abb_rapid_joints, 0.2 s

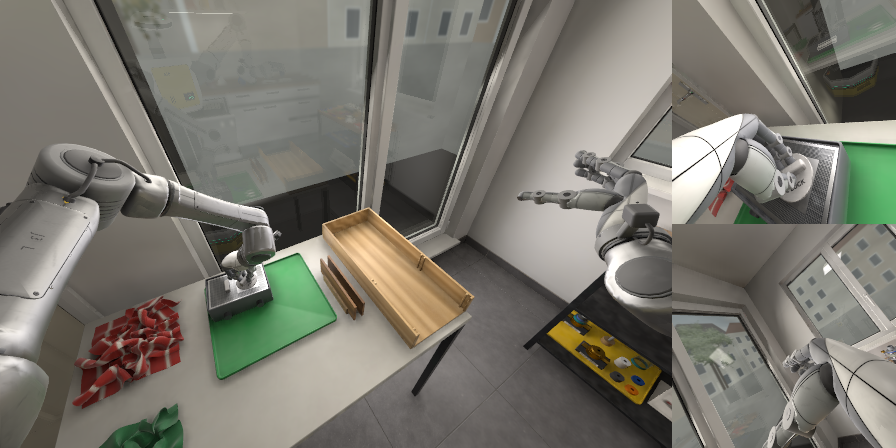R joints -14 131 -23 144 -27 -80 -146, 524 -396 513, 94 29 -17, 34 -87 37, 104, tips 9 -10 133, 25 112 135, 7 113 135, -11 113 131. L joints 88 43 -118 82 -110 72 -41, 635 297 88, 2 2 -100, -32 -95 -3, 7, tips 16 -37 134, 27 -60 135, 6 -61 135, -11 -46 60. Torso joints 791. Base. Camera 139 -2 721, 77 0 -63, 0 -100 0
T_ROB_R: MoveAbsJ [-14.4,130.8,-22.9,144.1,-27.0,-79.9,-145.7], vmax, fine, tool0;
T_ROB_R: g_MoveTo 103.7;
T_ROB_R: Set_thumb [8.8,-10.0,133.1];
T_ROB_R: Set_index [24.9,112.3,134.9];
T_ROB_R: Set_middle [6.5,112.7,135.3];
T_ROB_R: Set_ring [-11.4,113.1,131.3];
T_ROB_L: MoveAbsJ [87.7,43.4,-117.7,82.4,-110.4,72.3,-41.2], vmax, fine, tool0;
T_ROB_L: g_MoveTo 6.9;
T_ROB_L: Set_thumb [16.4,-37.3,133.6];
T_ROB_L: Set_index [26.9,-60.0,135.5];
T_ROB_L: Set_middle [6.0,-61.0,134.8];
T_ROB_L: Set_ring [-10.7,-46.4,60.1];
Set_torso [791.0];
Set_base [0.0,0.0,0.0];

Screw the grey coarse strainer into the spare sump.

T_ROB_R: MoveAbsJ [-14.6,130.8,-22.6,144.1,-26.9,-79.8,-145.7], vmax, fine, tool0;
T_ROB_L: MoveAbsJ [88.8,45.2,-119.7,87.3,-118.1,66.0,-46.3], vmax, fine, tool0;
T_ROB_L: g_MoveTo 0.0;
T_ROB_L: Set_thumb [19.3,-65.7,122.0];
T_ROB_L: Set_index [21.9,-42.1,127.5];
T_ROB_L: Set_middle [6.1,-49.3,129.1];
T_ROB_L: Set_ring [-10.6,-45.6,60.7];
Set_base [-0.1,-0.1,0.0];
